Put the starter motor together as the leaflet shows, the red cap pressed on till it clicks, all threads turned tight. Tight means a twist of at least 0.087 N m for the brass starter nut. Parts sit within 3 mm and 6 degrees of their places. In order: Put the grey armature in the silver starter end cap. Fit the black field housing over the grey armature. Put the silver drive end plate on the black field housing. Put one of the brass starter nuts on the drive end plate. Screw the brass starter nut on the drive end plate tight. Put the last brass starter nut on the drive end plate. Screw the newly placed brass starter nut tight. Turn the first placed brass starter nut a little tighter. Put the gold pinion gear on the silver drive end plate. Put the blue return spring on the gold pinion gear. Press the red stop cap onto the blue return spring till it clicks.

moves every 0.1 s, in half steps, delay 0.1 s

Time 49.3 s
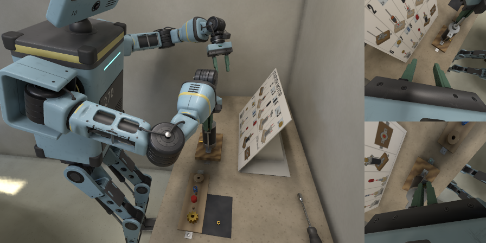C535 R511636433499600500410499456009e477596366 L536607504508586450401500485043e466578567

R501500501500566500500
R501500501501524499513
hold
R500500500
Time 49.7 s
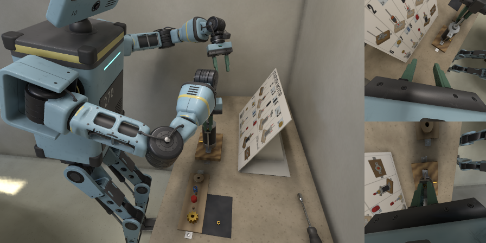C535 R511636434500600501400499507017e475600368 L536607504508586450401500485043e466578567

hold
R499500499500490500500
R500500500500450500500e509474490
R500500500500408500500
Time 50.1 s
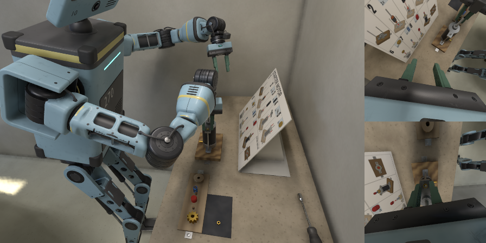C535 R511636433500600501400500504022e475600367 L536607504508586450401500485043e466578567

R500500500500390500500
R500502500499386501500
R500500500500386500500
R500500500501386501500
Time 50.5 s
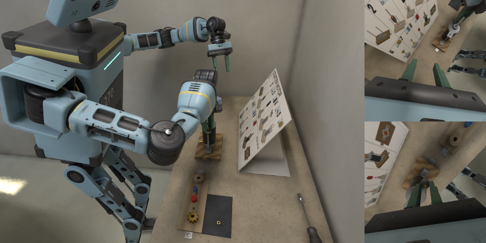C535 R511636434499600500433500426022e478592365 L536607504508586450401500485043e466578567

R500500500500384500500
R500500500500384500500
R500500500500384500500
R500500500500386500500
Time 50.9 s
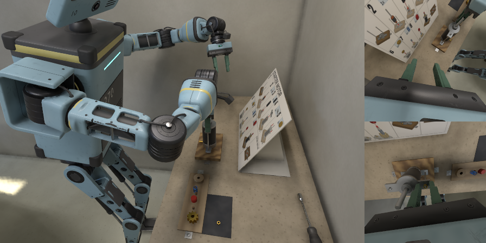C535 R511636434499600500503500400022e479588364 L536607504508586450401500485043e466578567

R500500500500386500500
R500500500501386501500
R501500499501386501500
R501500499500386500500
